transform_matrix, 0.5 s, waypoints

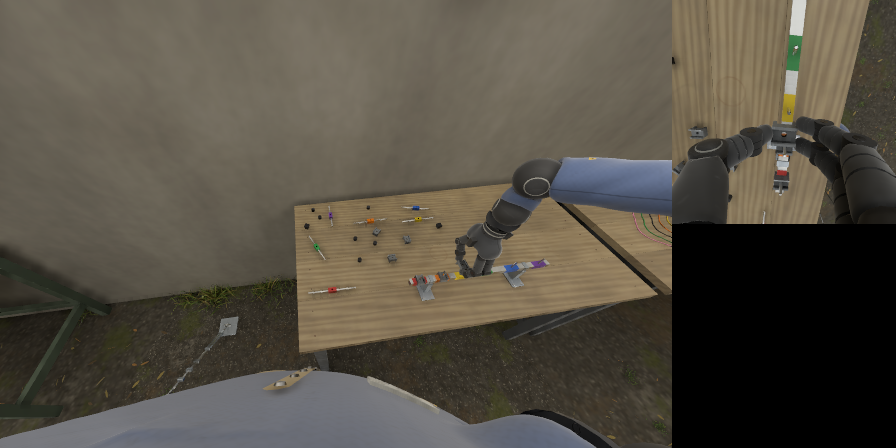R 580 -363 160, 0 1 -100, -95 -32 -1, 27, tips 0 -25 176, 15 25 178, -15 24 178. Base. Camera 132 2 832, 63 10 -77, 16 -99 -1
matrix: 0.321 -0.947 0.005 0.580 -0.947 -0.321 0.011 -0.363 -0.009 -0.008 -1.000 0.160; gripper: 0.027; thumb: 0.000 -0.025 0.176; index: 0.015 0.025 0.178; middle: -0.015 0.024 0.178
base: 0.000 0.000 0.000

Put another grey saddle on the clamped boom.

matrix: 0.300 -0.954 0.004 0.580 -0.954 -0.300 0.003 -0.385 -0.001 -0.005 -1.000 0.146; gripper: 0.012; thumb: 0.000 -0.018 0.174; index: 0.015 0.019 0.176; middle: -0.015 0.018 0.176
base: 0.000 0.000 -0.001
